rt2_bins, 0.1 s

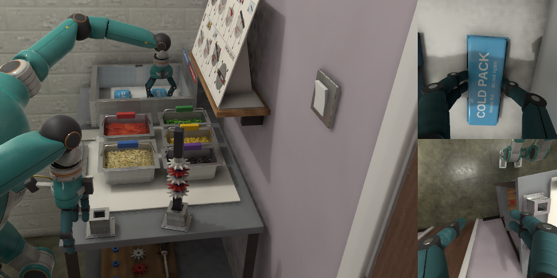R 363 -328 990, 0 0 -100, 0 100 0, 77, tips 0 -47 146, 12 46 147, -12 46 147. L 506 591 871, -1 11 -99, 99 15 1, 52, tips 0 30 148, 12 -38 148, -12 -38 148. Base. Camera 571 -1018 1631, 7 86 -51, 100 -5 5

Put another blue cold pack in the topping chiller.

0 128 128 128 128 128 128 100 128 128 128 128 128 128 128 128 128 128 128 128 128 128 128 176 128 135 130 128 122 129 128 122 129 128 128 128
